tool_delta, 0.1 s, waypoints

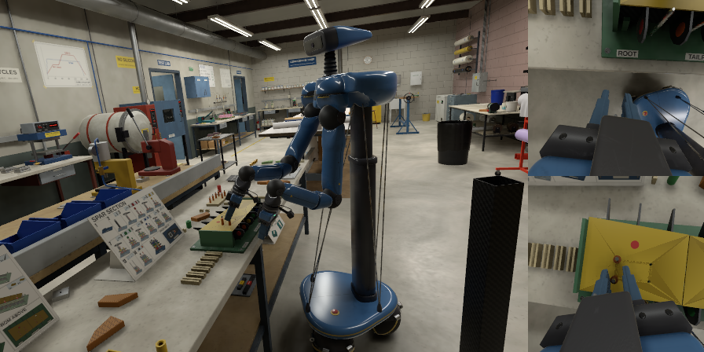R -214 530 1362, -48 88 0, -1 -1 100, 25. L -54 574 1233, -31 94 14, 40 0 91, 26. Base. Camera 1434, -2 25 97, 100 9 0

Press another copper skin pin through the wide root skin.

R510511487501499500500 L500500501 B500501500
